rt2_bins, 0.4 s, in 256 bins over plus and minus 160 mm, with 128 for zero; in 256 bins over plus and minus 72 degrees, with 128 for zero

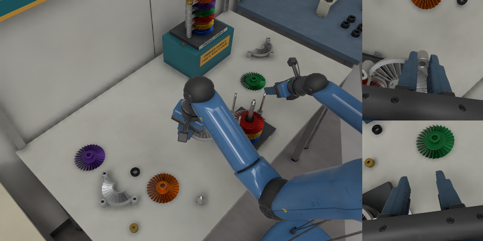R 509 -287 115, 67 -21 -71, -30 -95 0, 43. L 562 159 223, 21 -2 -98, 95 26 20, 20. Base. Camera 177 583 1004, 43 -45 -78, -73 -68 -1

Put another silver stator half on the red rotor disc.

0 197 80 105 129 128 113 137 138 41 161 138 125 68 254 128 128 128
